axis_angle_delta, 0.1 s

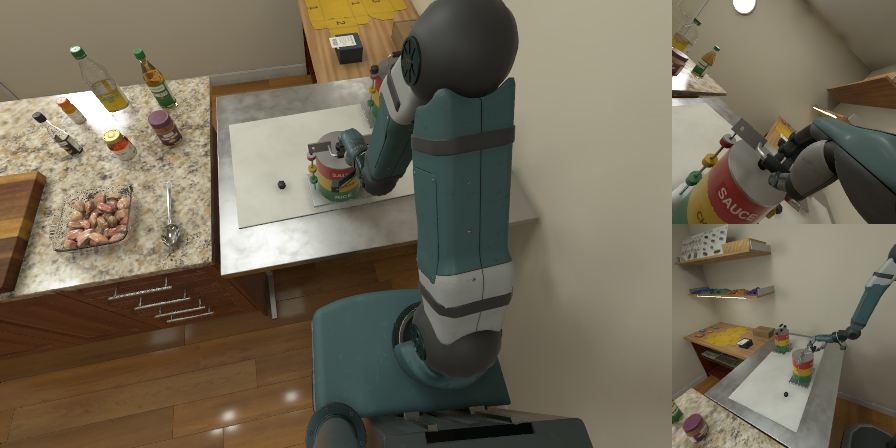R 566 97 271, 42 8 -90, 90 13 43, 12, tips 15 34 124, 23 61 125, 6 61 125. Base. Head -4 62. Camera 4 168 934, 46 -3 -88, -7 -100 0

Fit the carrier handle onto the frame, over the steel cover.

position: 0.1 0.0 0.2; rotation: -0.17 0.99 0.02 1.0; gripper: 0.0; thumb: 0.2 2.5 -1.1; index: -0.1 -1.2 -0.4; middle: 0.0 -1.2 -0.6
base: 0.0 0.0 0.0
